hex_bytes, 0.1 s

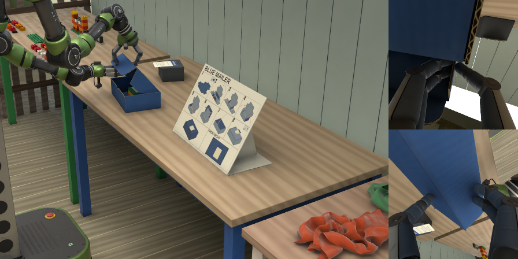R -298 811 2476, -11 98 18, -99 -10 -8, 66, tips 0 -42 145, 12 41 147, -12 41 147. L -327 880 2572, 97 5 23, -23 3 97, 3, tips 0 11 146, 12 -9 146, -12 -9 146. Base. Camera 995, 0 42 91, 100 0 0

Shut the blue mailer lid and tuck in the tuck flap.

8008008008008008007A98008008008008008008008008008008287247FF811801D4E80086A7FA8007A17FF8007A77FF800800800
